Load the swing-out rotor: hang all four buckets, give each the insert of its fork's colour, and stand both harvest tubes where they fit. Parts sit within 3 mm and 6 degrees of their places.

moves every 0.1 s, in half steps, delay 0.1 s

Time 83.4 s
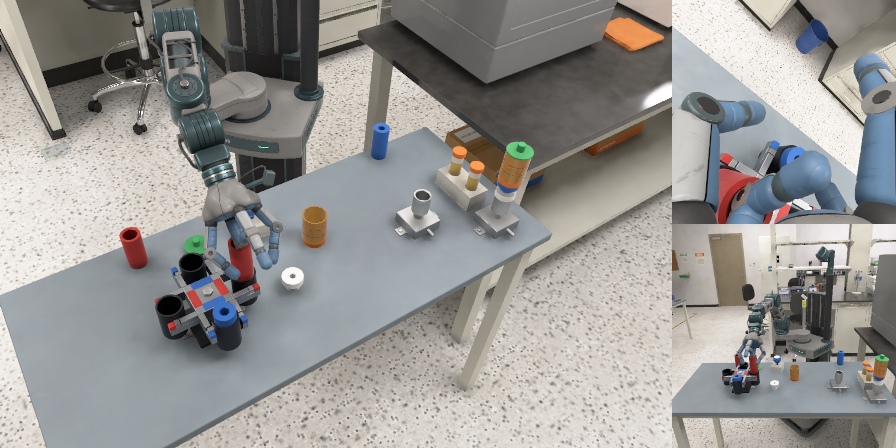C547 R468712420539564434414500449055t500463657i593500658m500537657r525500597e421658530

R502554496r498500504
R500564494r495500508
R500568496r493500512
R502574494
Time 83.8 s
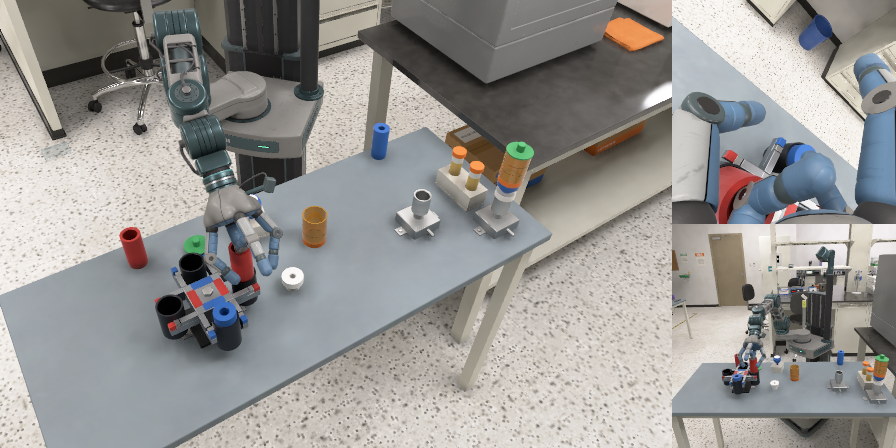C547 R468717421538566435414500449055t500463657i593500658m500537657r526500594e421659529

R502572494r493500513
R502570496r493500513
R502568496r493500513
R502564496
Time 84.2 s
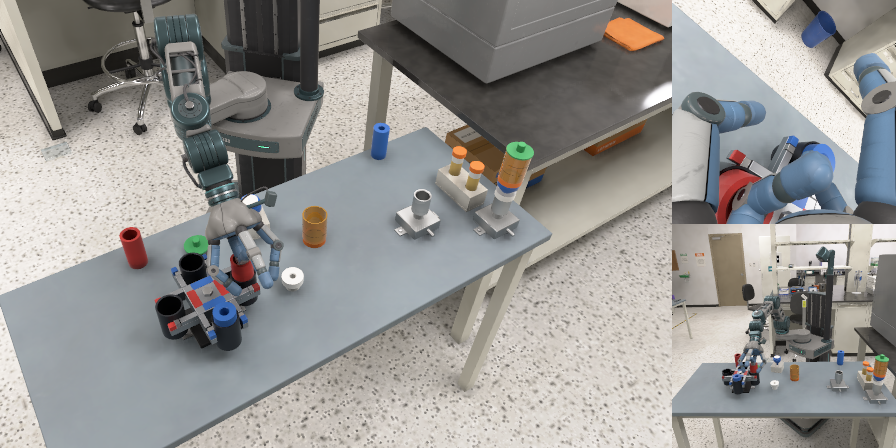C547 R468726420538567436414500449055t500463657i593500658m500537657r525500597e422661527

R502560496r492500512
R501556498
R501552498
R503542499
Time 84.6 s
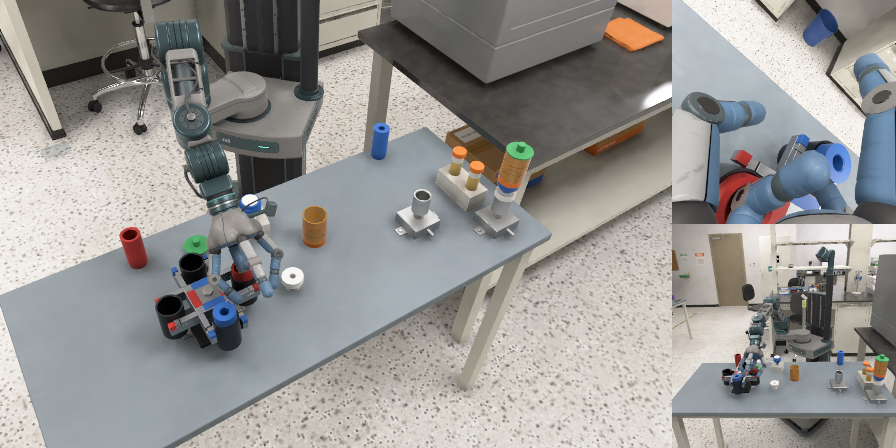C547 R468731420538566435414500449055t500463657i593500658m500537657r524500598e422663525

hold
hold
R501548498
R501552498r493500512
Rr493500513
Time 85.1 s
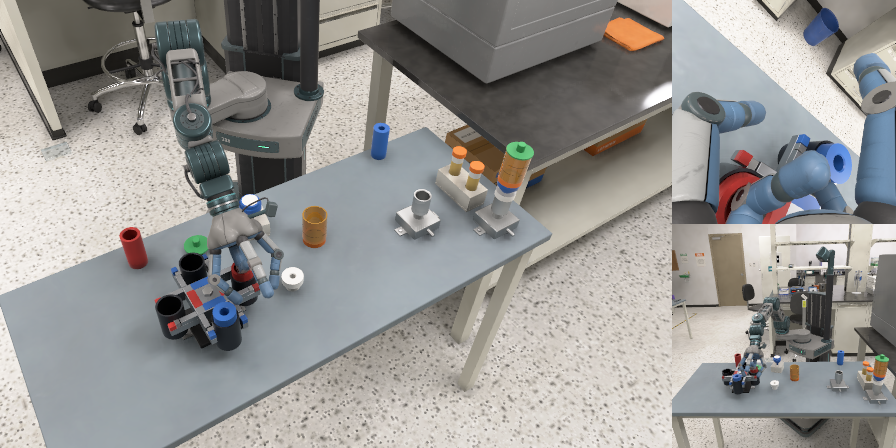C547 R468731420538567436414500449055t500463657i593500658m500537657r524500598e423663525

R501552498
hold
Rr492500513
Rr492500512
R501536498
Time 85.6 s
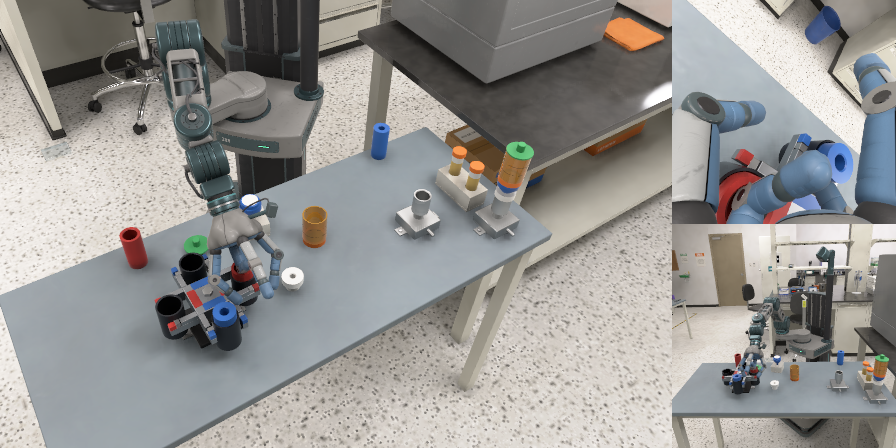C547 R468731420537568436414499449055t500463657i593500658m500537657r525500597e423663525

R499512502r492500511
R499486502
R499466502
R506454516r499500502
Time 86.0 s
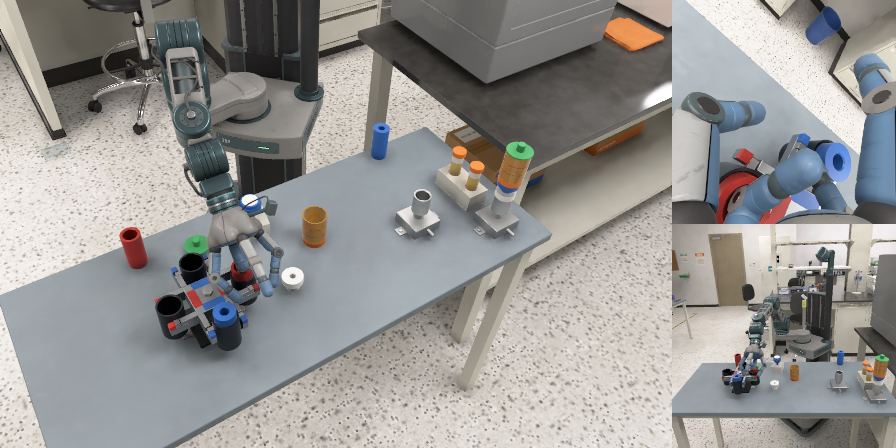C547 R468729420538567436414500449055t500463657i593500658m500537657r519500606e422662526

R519458543494496498500r504500494
R534470568496492498500r506500492
R540478586498486499500
R545486595500482500500r503500496
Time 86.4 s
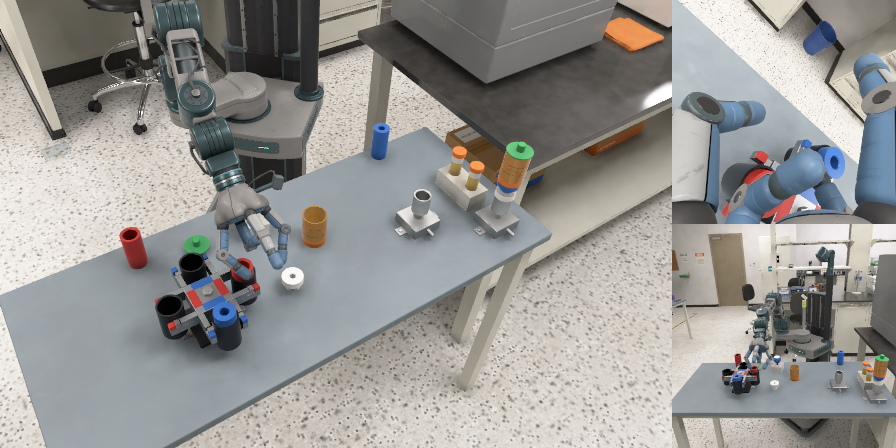C547 R473721431541564436416500446055t500463657i593500658m500537657r522500601e421657534

R545490599502480501500r501500498
R547494600502478501500
R547496600502476501500e487486551
R548496598502474501500e487490547
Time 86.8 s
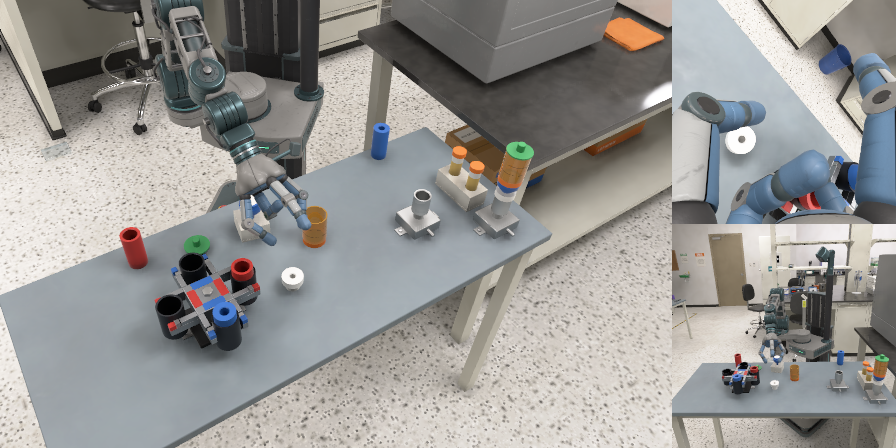C547 R483719452550564442425500434055t500463657i593500658m500537657r523500599e419651547

R546498597502472501500
R547498600502472501500
R548500598502470501500
R548498598502470501500
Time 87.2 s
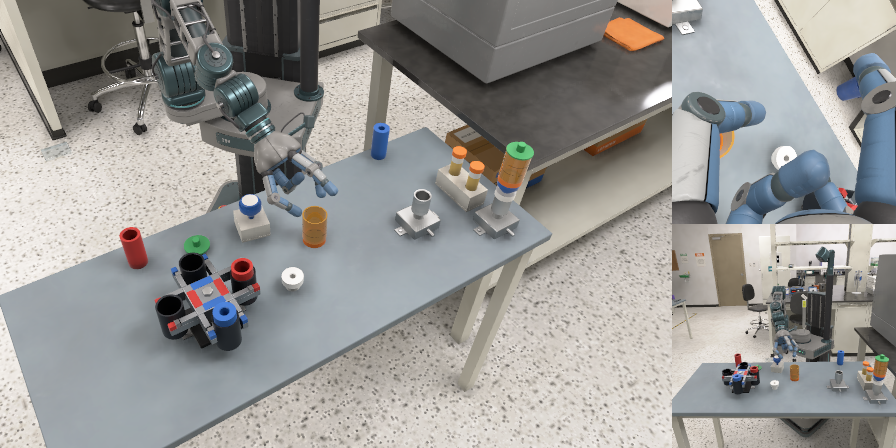C547 R493719473560565453439499421055t500463657i593500658m500537657r523500599e417648556

R546500597502470501500
R545500599502470501500
R548500598502468501500
R548500598500468500500
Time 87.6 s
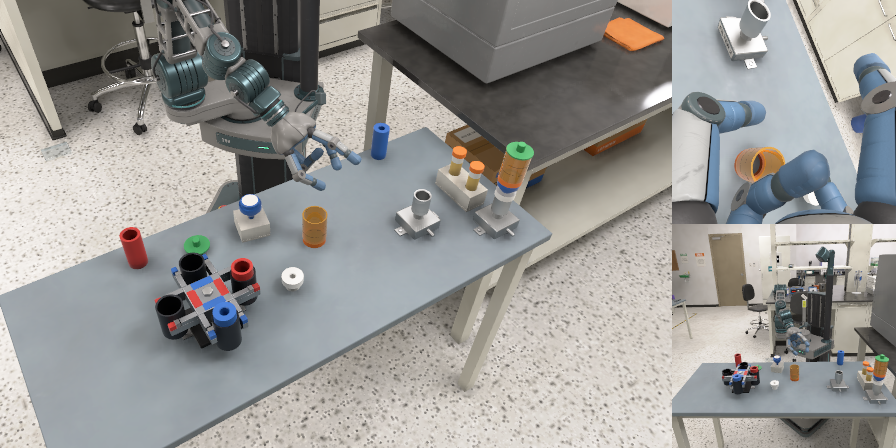C547 R503718494568565468458499409055t500463657i593500658m500537657r523500599e415646562

R546502597500470500500
R548504598502470501500
R548504598501470503500
R548504598501472503500
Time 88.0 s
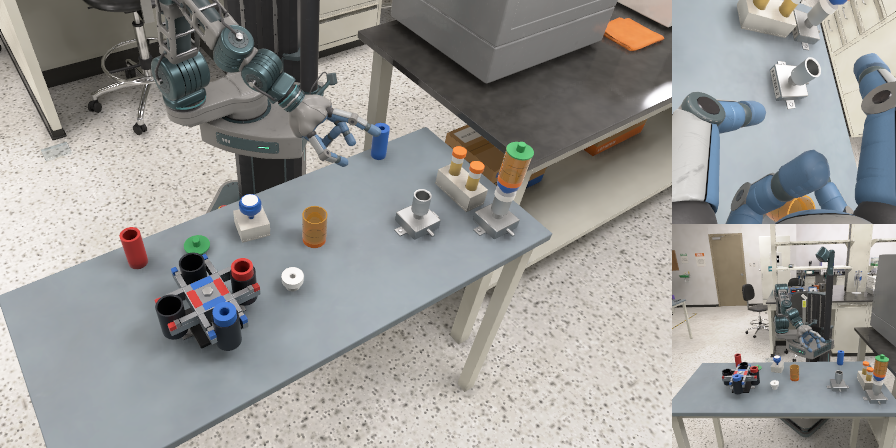C547 R514719516573566484479499402055t500463657i593500658m500537657r523500599e415645565

R547506600502474501500
R548506598502474501500
R547510595500476500500e521504502
R547512595500478500500
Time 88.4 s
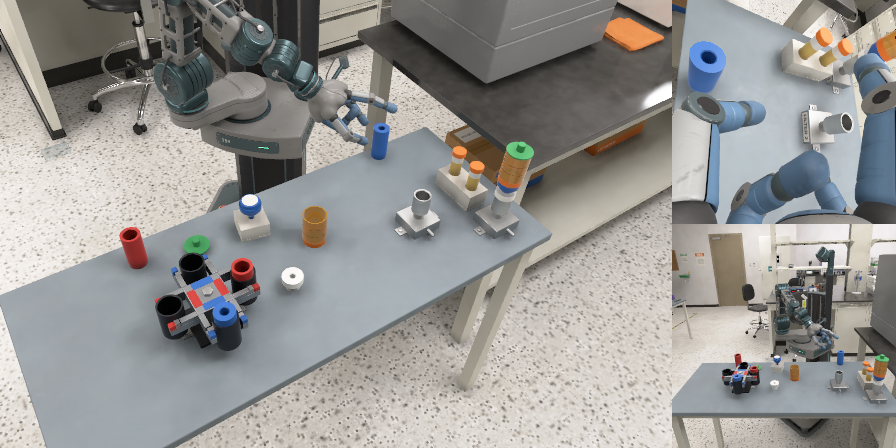C547 R524720537574567498498500400055t500463657i593500658m500537657r523500599e417645565

R543512594500480500500
R541516582502484501500
R533522570502488501500
R525524554501492498500
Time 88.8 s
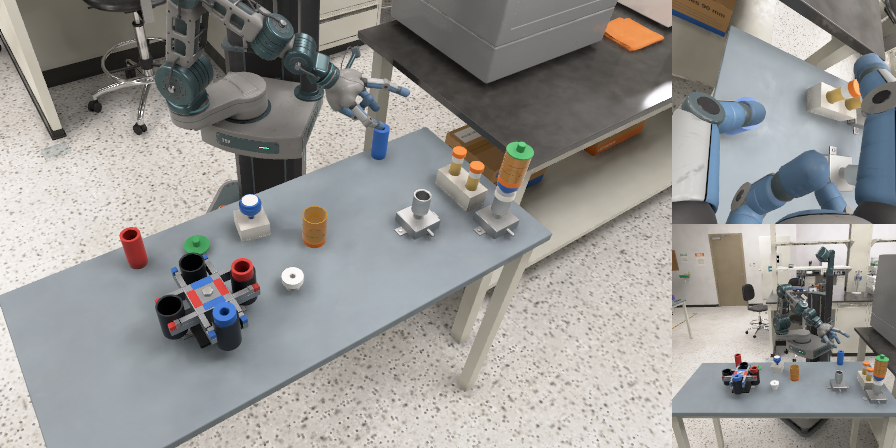C547 R533723556574567508511500401055t500463657i593500658m500537657r523500599e423646565

R516528535
R509522519500498500500e517500490
R503510508
hold
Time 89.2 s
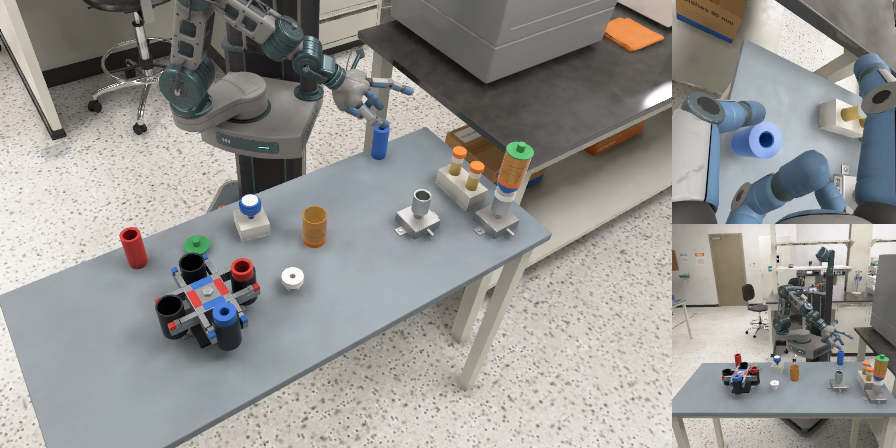C547 R536728563573567510514500401055t500463657i593500658m500537657r523500599e428646564

hold
R500500500
R500504500
R500516500
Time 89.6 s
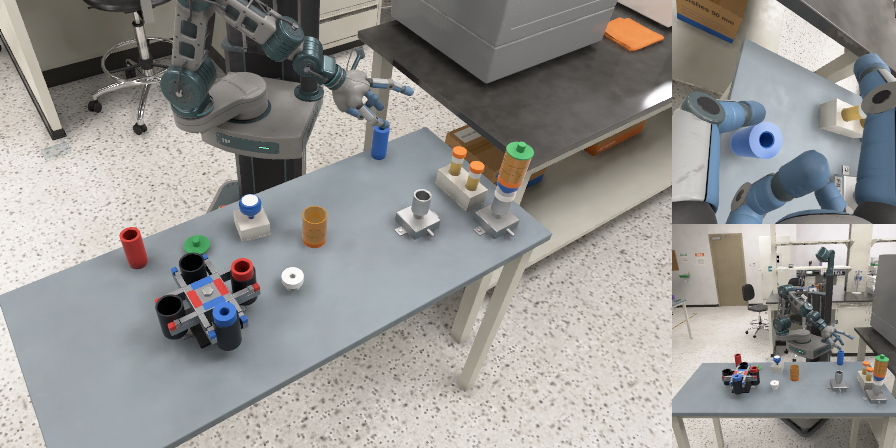C547 R536728562573567510514500401055t500463657i593500658m500537657r523500599e428646563

R500532500
R501542498
R500540500
R500534500e524502488
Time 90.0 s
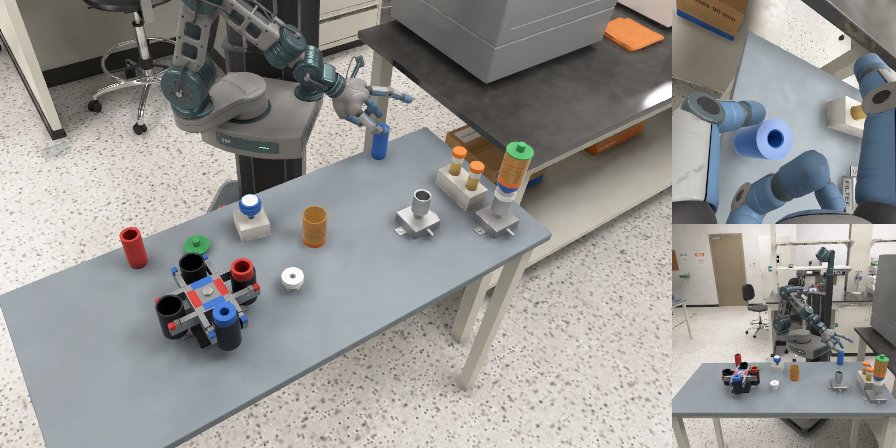C547 R536735562573567510514500401055t500463657i593500658m500537657r523500599e431647563

R500526500
R501514498
R499504502
R499500502
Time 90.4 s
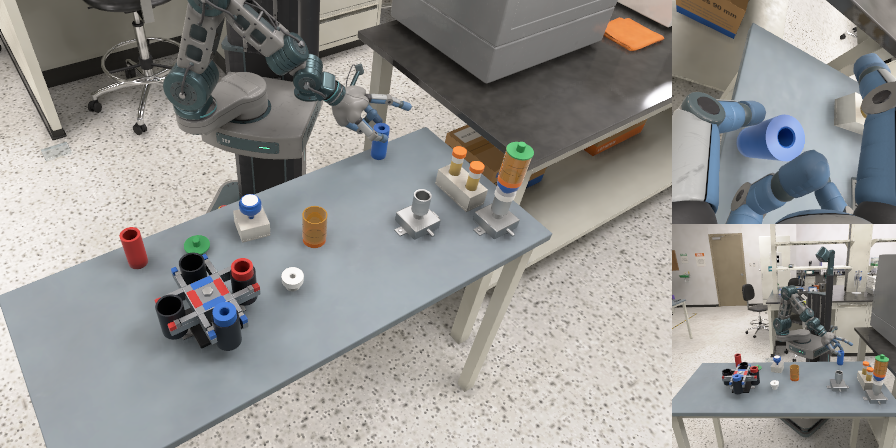C547 R536739562573567510514500401055t500463657i593500658m500537657r523500599e435648561

hold
hold
Rt500508500m500491500
hold
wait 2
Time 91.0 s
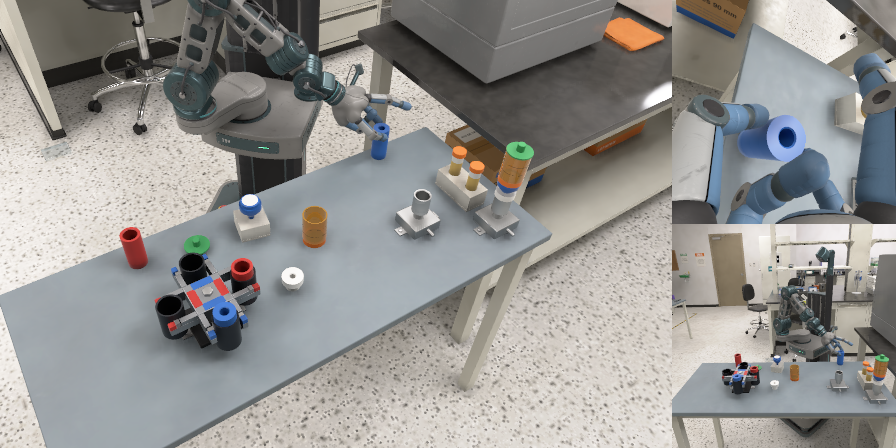C547 R536740563573567510514500401043t500469658i593500658m500531657r523500599e435648561

Rt500503500m500496500
Rt500504500m500495500
Rt500505499m500493499
Rt500506499m500492498
Rt500506498m500491497
Rt500506497m500491496
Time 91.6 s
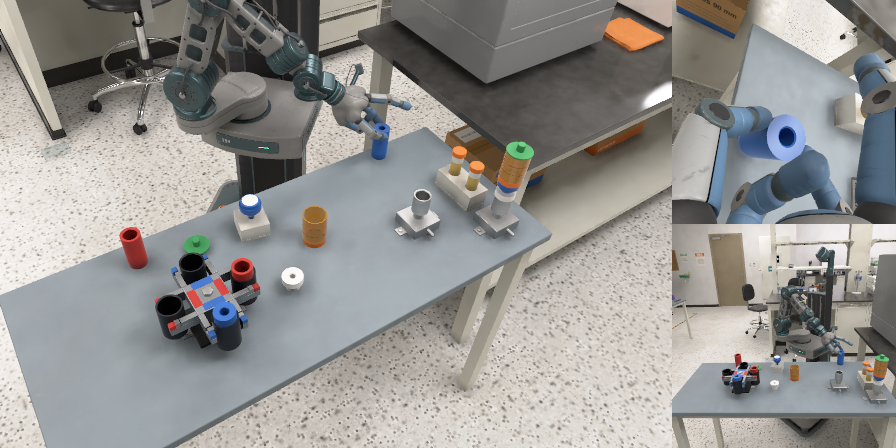C547 R536739563573567510514500401039t500471658i593500658m500529659r523500599e435648561

hold
hold
hold
R500482500
R501464498
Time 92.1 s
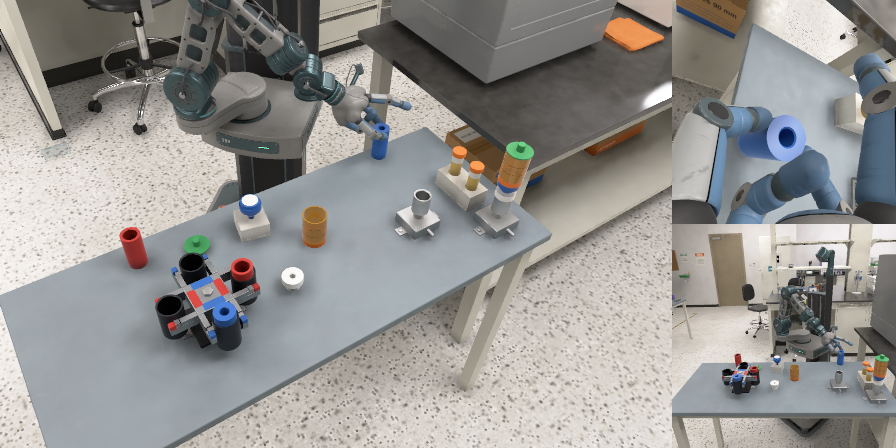C547 R536739563573567510514500401039t500471657i593500658m500529658r523500599e435648561

R497444497501502498500
R494432493501508498500
R487420479500514500500
R480414466500520500500
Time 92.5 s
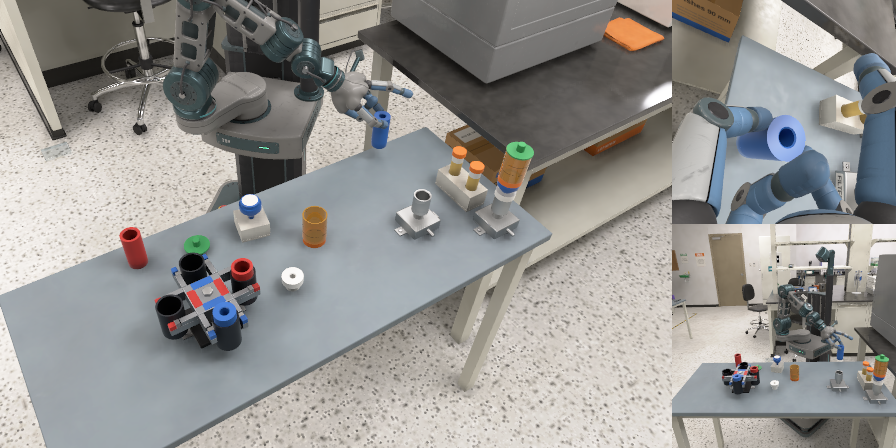C547 R535727561574567508510500401039t500471657i593500658m500529658r523500599e428646563

R470420448500524500500
R460432436500528500500
R454448422500532500500
R450462416500534500500
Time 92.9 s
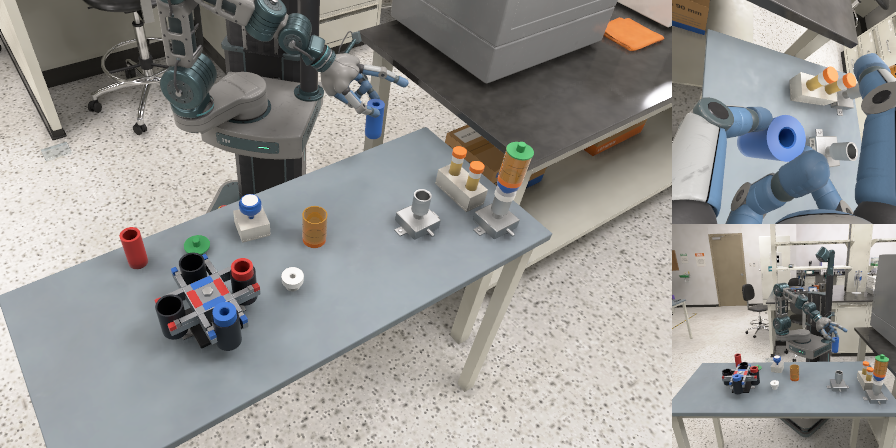C547 R528711549574567494492500400039t500471657i593500658m500529658r523500599e414644566

R449474414500534500500
R447482413499536502500
R449490414499538502500
R452496417500538500500
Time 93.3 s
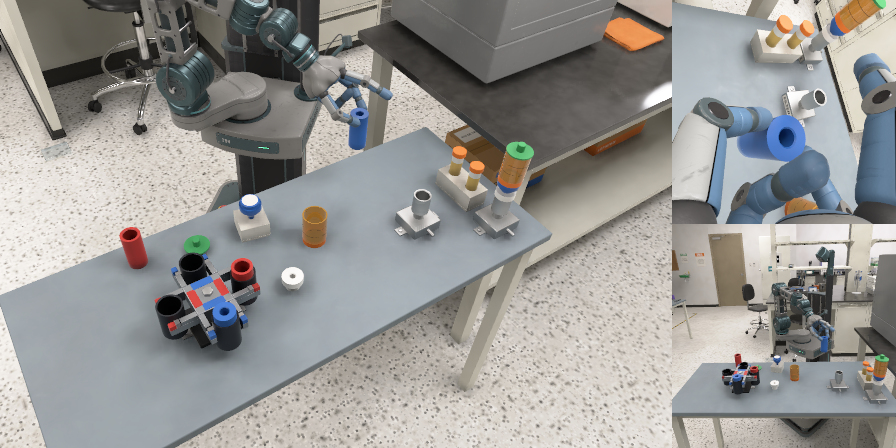C547 R517706530570567475467500406039t500471657i593500658m500529658r523500599e407645570

R453500422500538500500
R450500423500538500500
R451500425500538500500
R451500425499538502500
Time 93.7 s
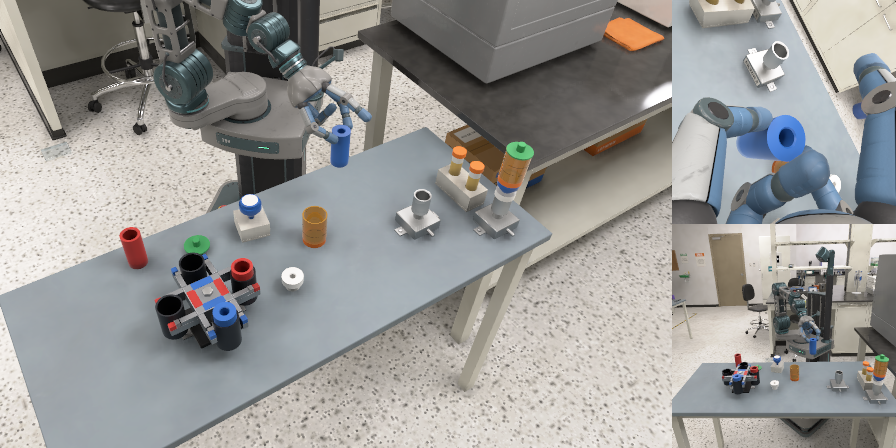C547 R506706513561567458442501418039t500472657i593500658m500529658r523500599e405645573

R450500427499538502500
R449500429498538499500
R447498430498536499500
R446498432499536502500
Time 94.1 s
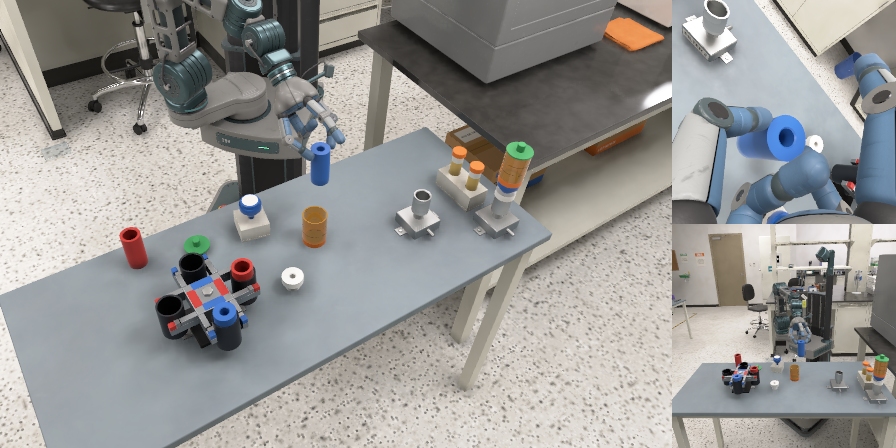C547 R495706497547567443422501437039t500472657i593500658m500529658r523500599e406644572

R444500431499538502500
R444500431500538500500
R440500431500538500500
R437500433497538501500
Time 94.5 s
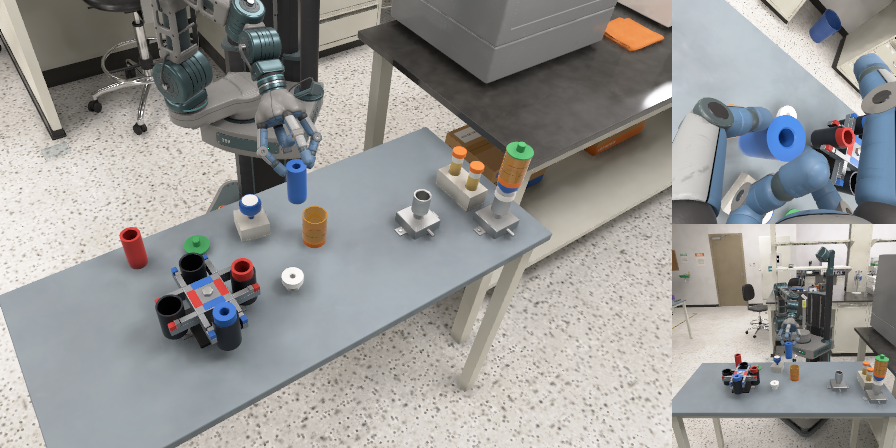C547 R483706482530568432408501460039t500472657i593500658m500529658r523500599e410644570

R433500431497538501500
R432498430500536500500
R425498430500536500500
R421500430499536502500
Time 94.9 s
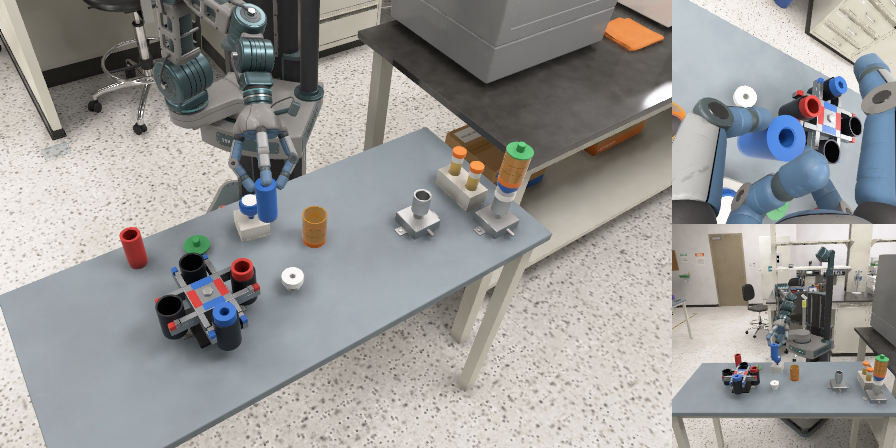C547 R468706467510568427401500486039t500472657i593500658m500529658r523500599e415645566

R421500430497534501500
R422500433498532499500
R423502435498528499500
R429502438499524502500
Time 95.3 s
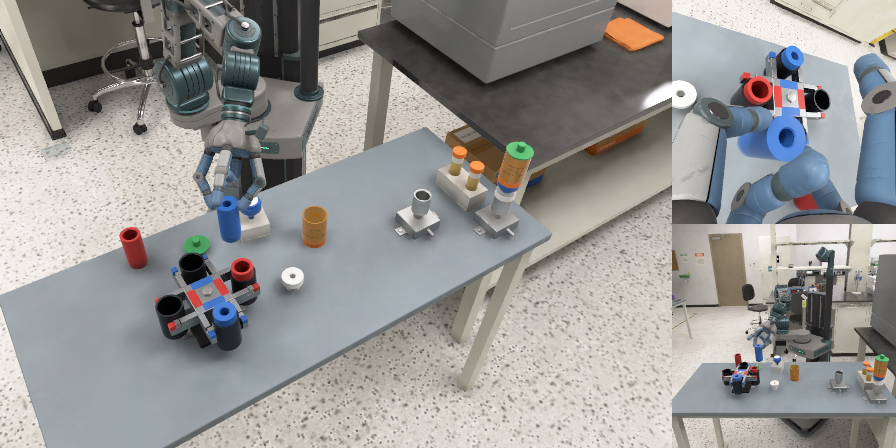C547 R451706453492567427401500511039t500472657i593500658m500529658r523500599e420646559

R436502445499520502500
R446504453500514500500e505514467
R458506465498508499500e499516476
R469506476498504499500
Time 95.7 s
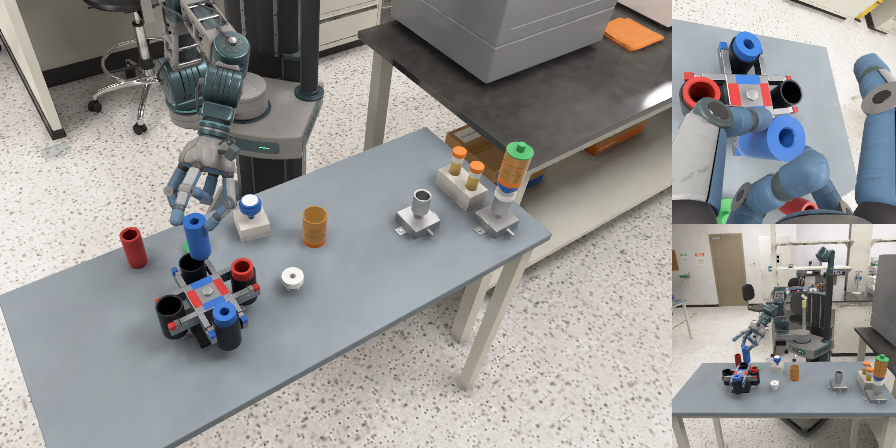C547 R437707442483568429403500524039t500472657i593500658m500529658r523500599e422649551

R486504488
hold
hold
hold
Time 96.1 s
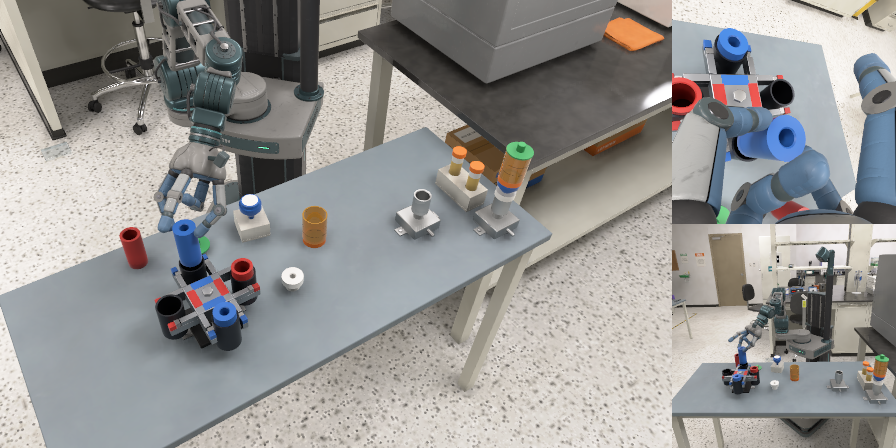C547 R434708439482567428403500525039t500472657i593500658m500529658r523500599e421650549

hold
R501504503
R501510503502500501500
R501514503
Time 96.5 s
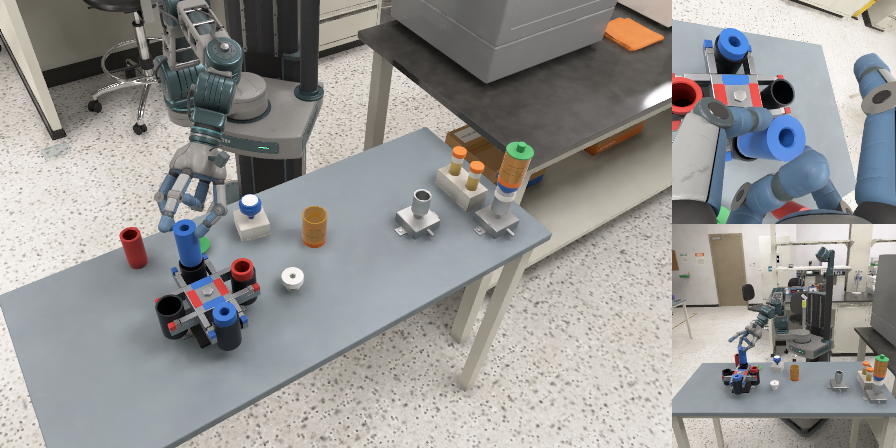C547 R435709439482567428403500525039t500472657i593500658m500529658r523500599e421650549

R499516502
R499514502
R500510500
hold
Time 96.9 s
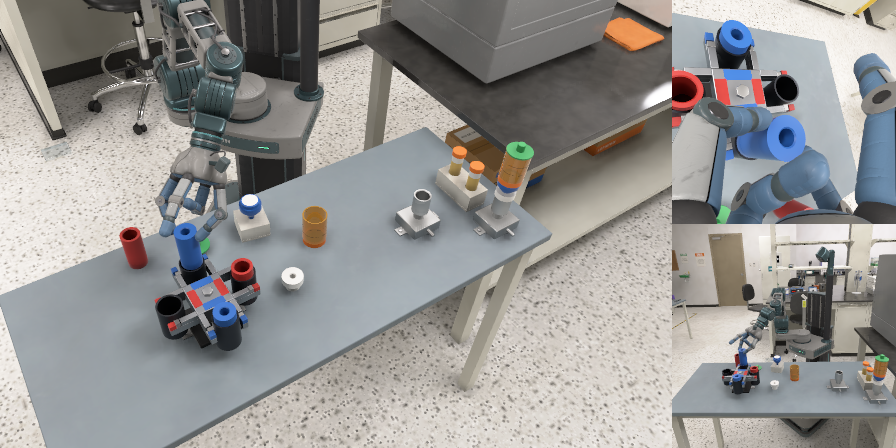C547 R434712440482568429403500525039t500472657i593500658m500529658r523500599e422650549

hold
Rt500490500m500508500
Rt500483499m500514500
Rt500478498m500513499
Rt500495500m500506500
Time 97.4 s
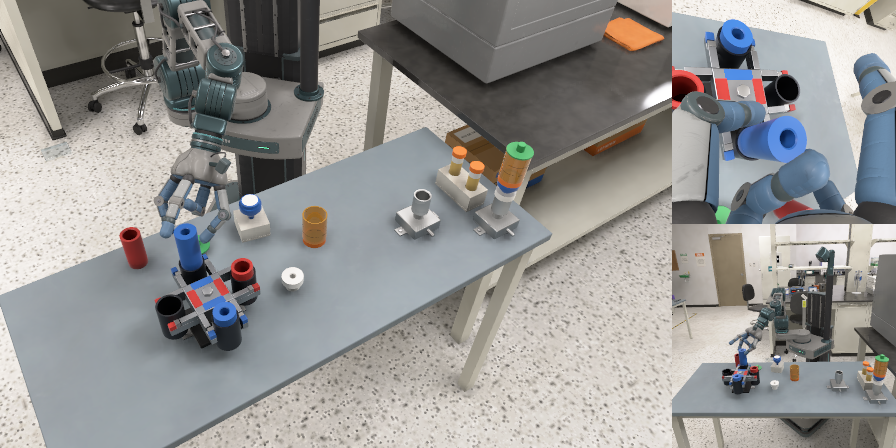C547 R435712440482568429403500524060t500459657i593500658m500538658r523500599e422651549

R500500500t500506501m500498500
Rt500510501m500496500
Rm500496500
Rt500503500
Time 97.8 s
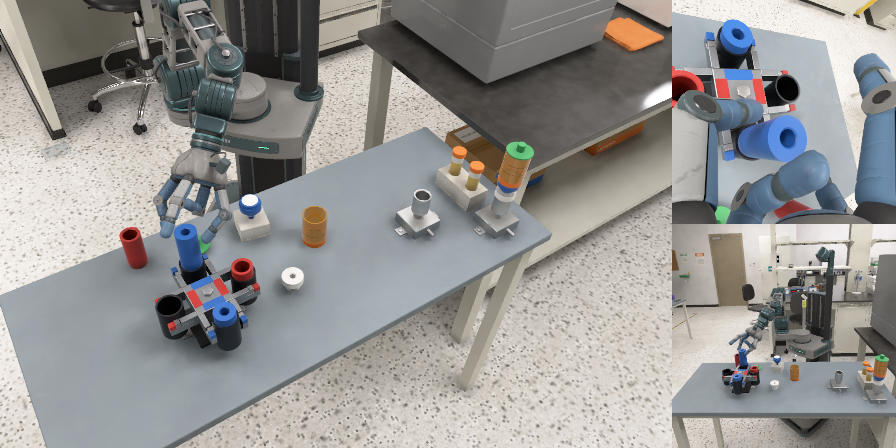C547 R435712440482568429403500524058t500461657i593500658m500539658r523500599e422651549

hold
hold
hold
hold
hold
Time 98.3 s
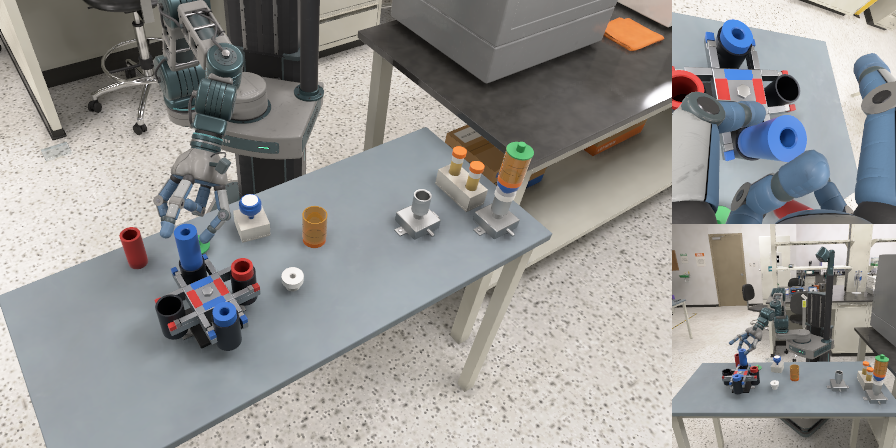C547 R435712440482568429403500524055t500463657i593500658m500537658r523500599e422651549

hold
R496490488
R494480474
R488478460
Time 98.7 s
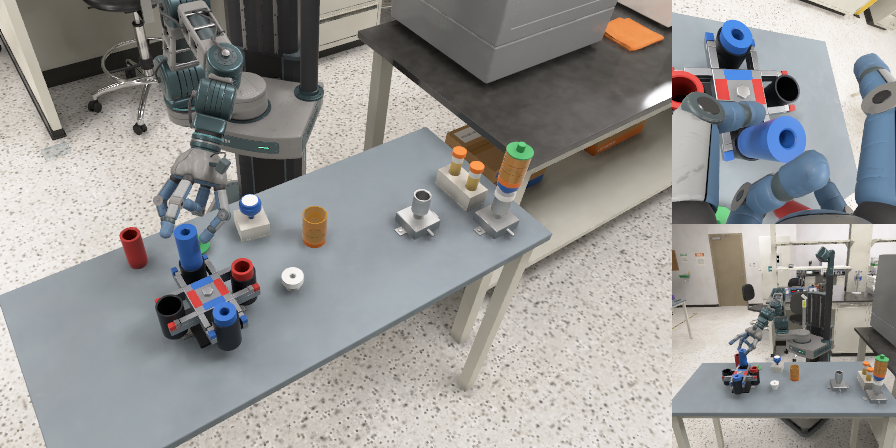C547 R434712439482568429403500525055t500463657i593500658m500537658r523500599e422651548

R487484453497500501500
R488492452
R490500457
R492510468
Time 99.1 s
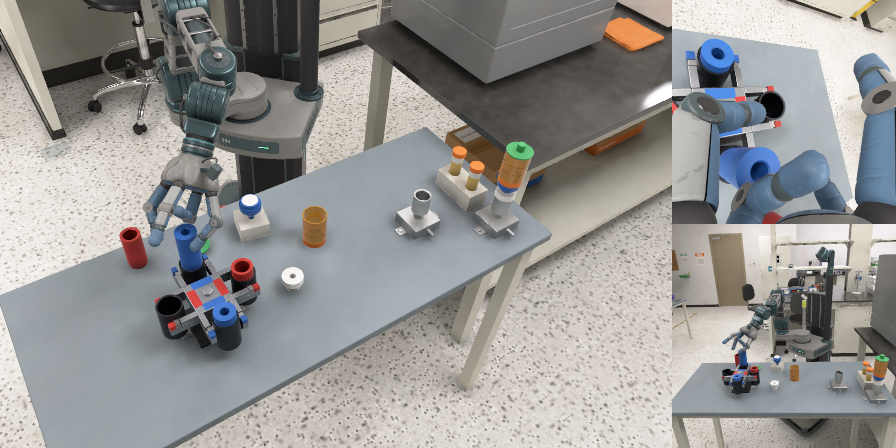C547 R432708429482567428403500525055t500463657i593500658m500537658r523500599e423653542

R493520480
R498524490
R498528495
R496538498
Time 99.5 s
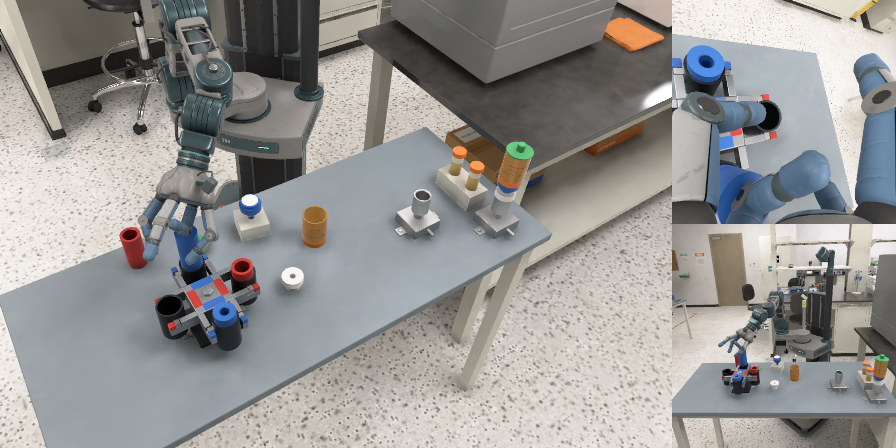C547 R431711425482567428403500524055t500463657i593500658m500537658r524500597e424654538

R497550497r497500505
R497556497r494500509
R497560497r493500511
R497564497
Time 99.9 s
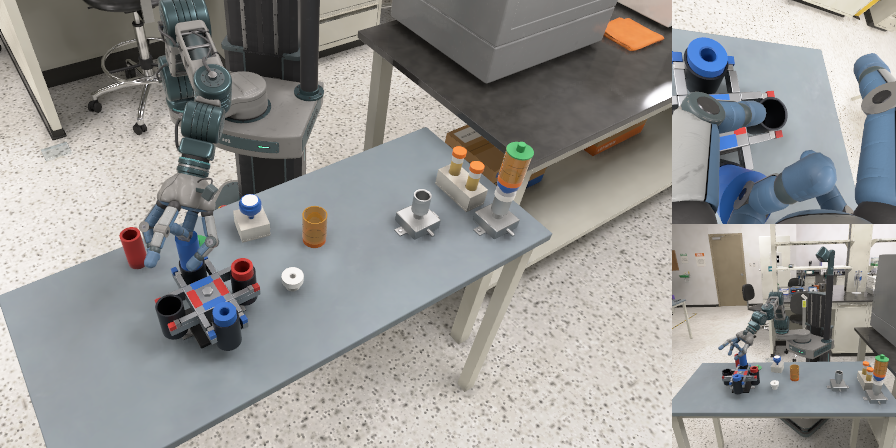C547 R431716425482568429403500525055t500463657i593500658m500537658r526500594e424655536

R499564497r493500511
R498560499r493500511
R498558499r493500511
R498554499r492500511
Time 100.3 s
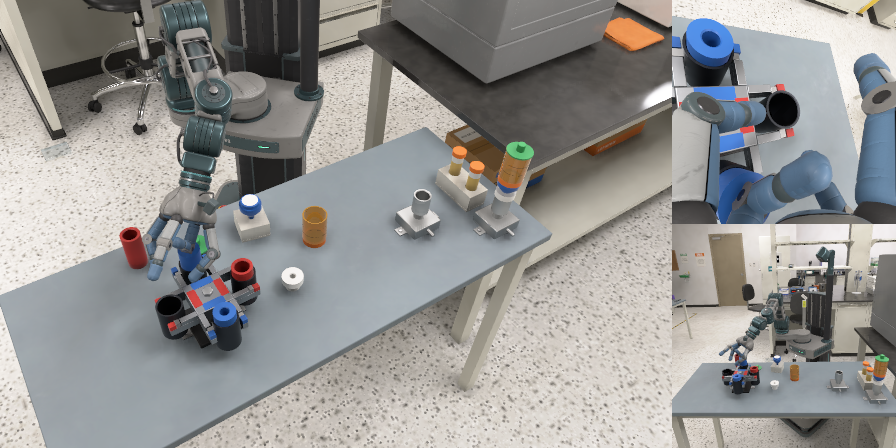C547 R431724424482568429403500525055t500463657i593500658m500537658r524500597e424657534

R499552497
R498548499
R498542499
R498540499r495500508
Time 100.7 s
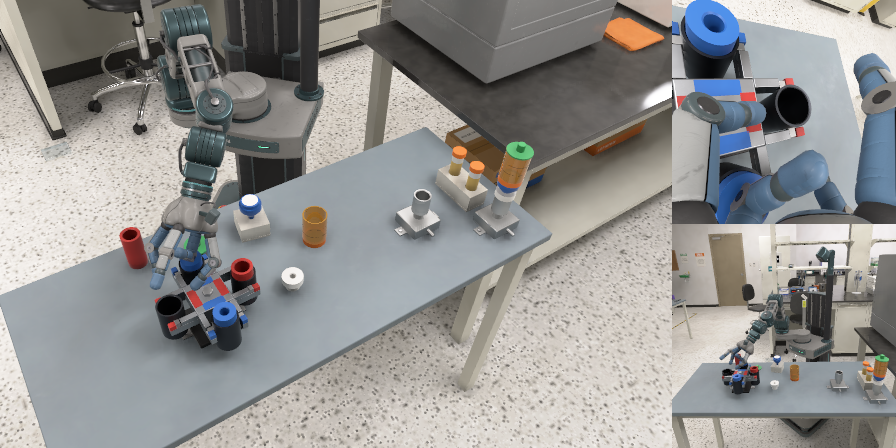C547 R431730424482568429403500524055t500463657i593500658m500537658r523500599e425659533

Rr495500508
Rr495500509
Rr494500510
Rr493500511
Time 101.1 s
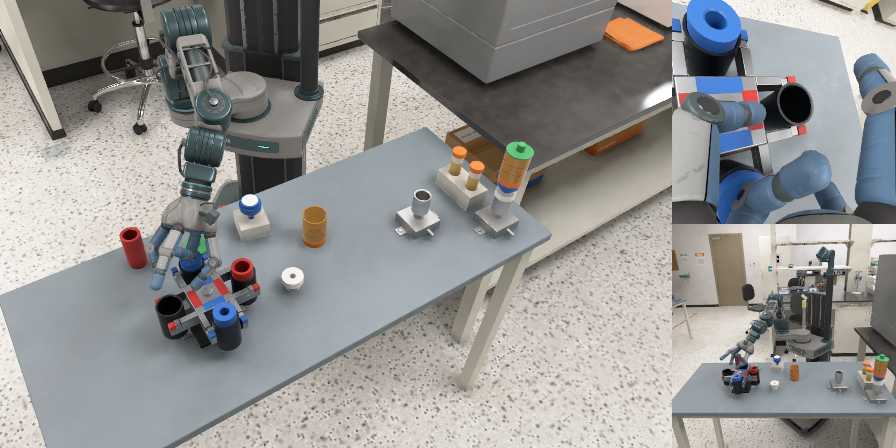C547 R431730424483569430403501524055t500463657i593500658m500537658r525500597e425659533

R499526497492500503500r492500511
R498506499r492500510
R499488502
R499470502r494500507
R494456508r499500500
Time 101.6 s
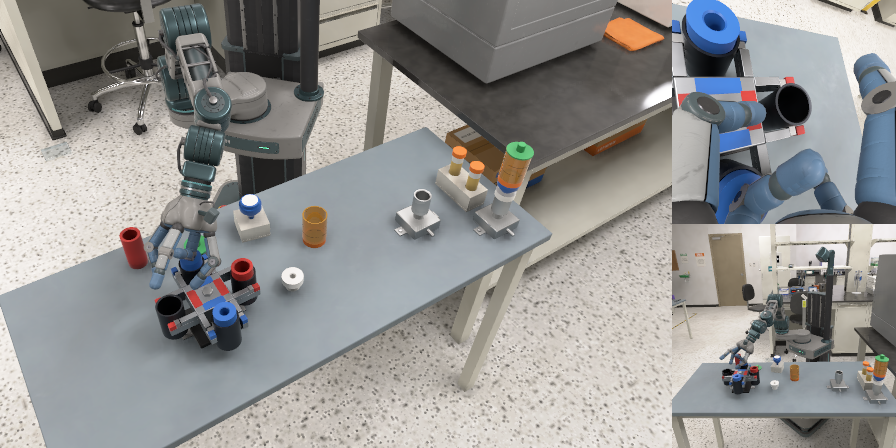C547 R430729424483569430403500524055t500463657i593500658m500537658r520500604e424658534

R483450521r504500494
R464458539497498501500r505500493
R446470556r504500494
R435484566497496501500r503500497
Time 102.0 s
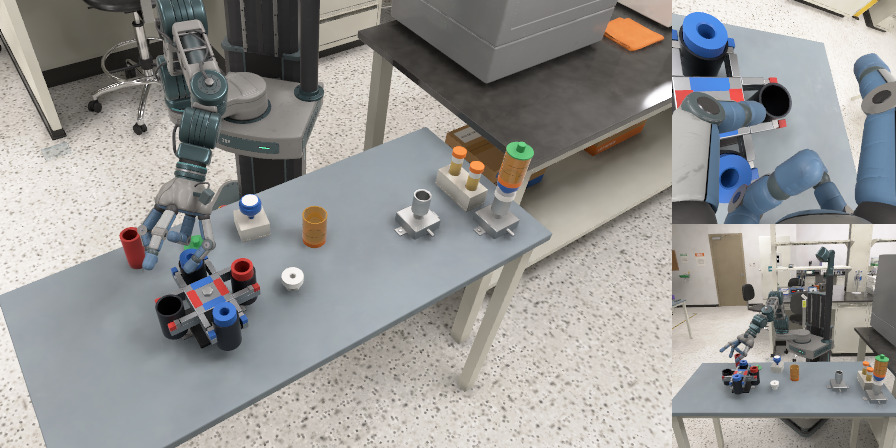C547 R427720429482567428403500524055t500463657i593500658m500537658r521500602e421654541

R433492572497496501500
R433498572498496499500
R433504572500496500500
R434512570500494500500
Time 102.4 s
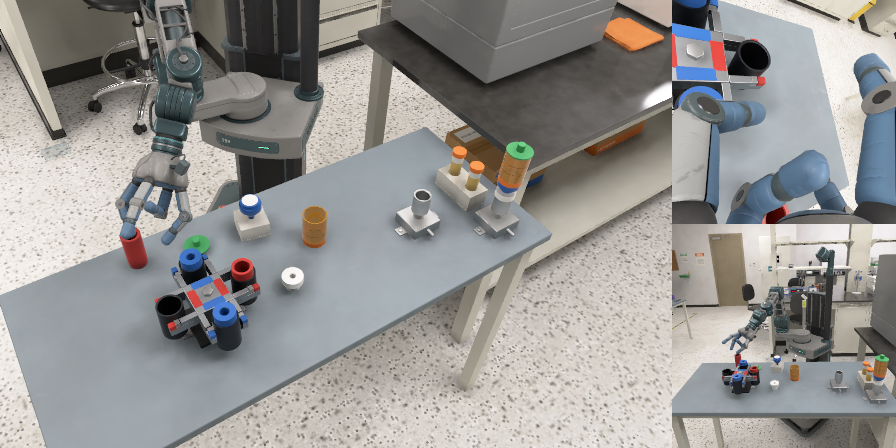C547 R413717443484565426402500521055t500463657i593500658m500537658r524500599e411649557

R438518565
R449526555498496499500
R463536541
R476540527
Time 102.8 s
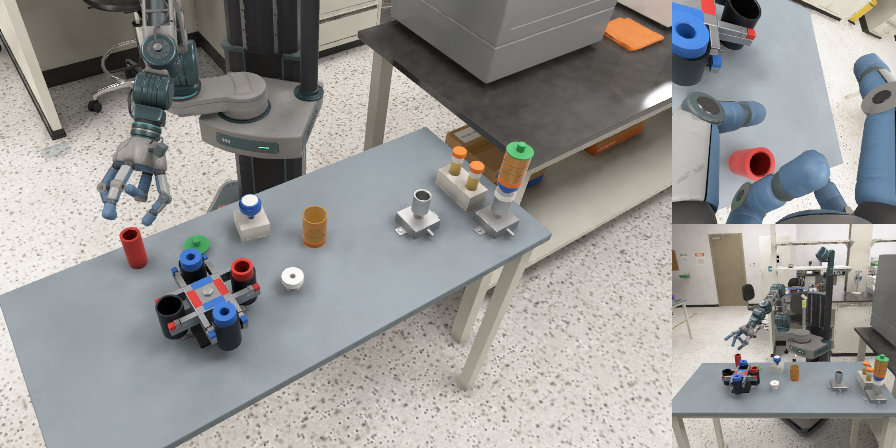C547 R400721457486564425402500518055t500463657i593500658m500537658r524500599e404646570

R486538514
R493528506
hold
hold
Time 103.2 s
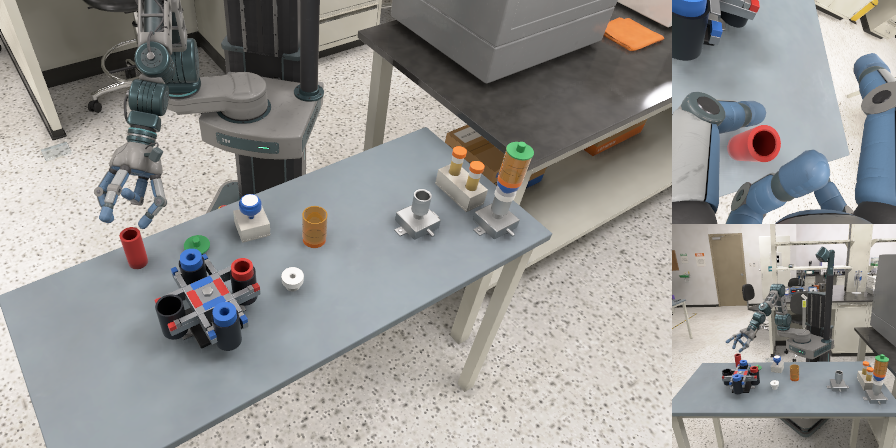C547 R397728461487564424402500517055t500463657i593500658m500537658r524500599e403647570

hold
R501516498e499512493
R501534498e500516485
R499542502e501512481
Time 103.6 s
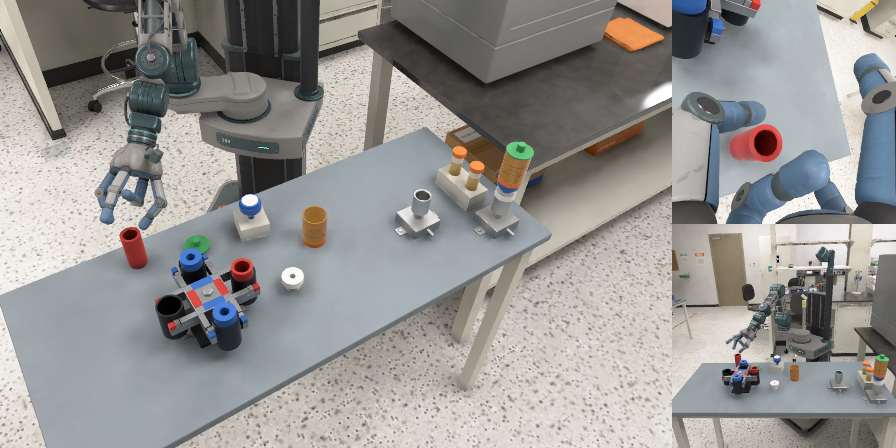C547 R397730461487564425402500517055t500463657i593500658m500537658r524500599e403648570

R500540500e503508477
R500534500
R500526500
R500514500
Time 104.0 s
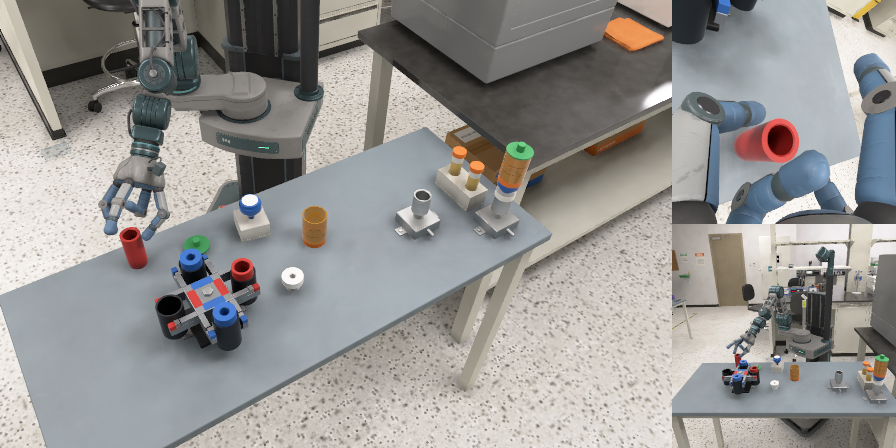C547 R397738461487564425402500517055t500463657i593500658m500537658r524500599e403650565

hold
hold
Rt500508500m500492500
hold
Rm500493500
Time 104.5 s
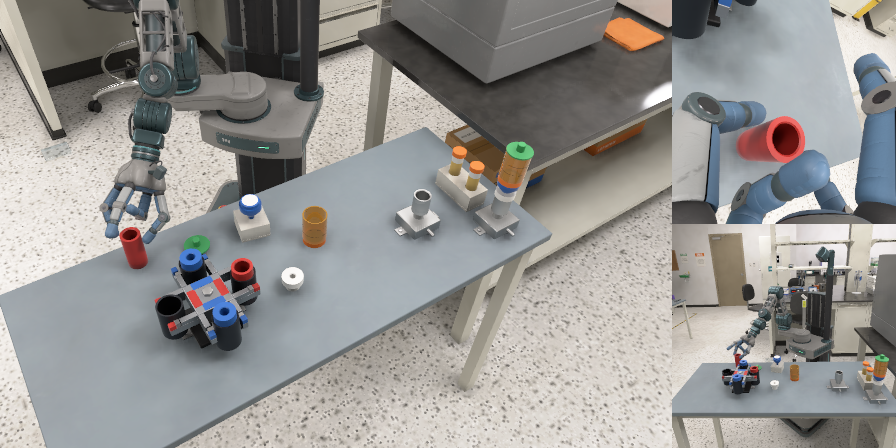C547 R397740461487564425402500517051t500465657i593500658m500535658r524500599e403650564

hold
Rt500502500m500496499
Rt500503500m500494499
Rt500504500m500493498
Rt500505500m500492498
